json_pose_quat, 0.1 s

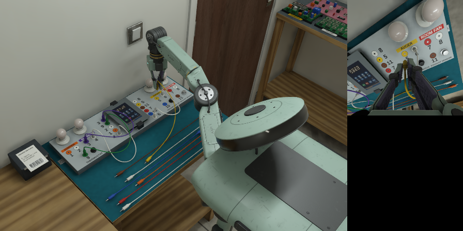R 806 -258 980, -11 6 -99, -49 -87 0, 11. Base. Camera -166 676 2112, 48 -52 -70, -70 -71 5
{"arm": {"position": [0.806, -0.258, 0.980], "rotation": [0.013, -0.966, 0.251, 0.059], "gripper": 0.011}, "base": [0.000, 0.000, 0.000]}

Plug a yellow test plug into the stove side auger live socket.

{"arm": {"position": [0.808, -0.256, 0.960], "rotation": [0.017, -0.965, 0.256, 0.060], "gripper": 0.006}}
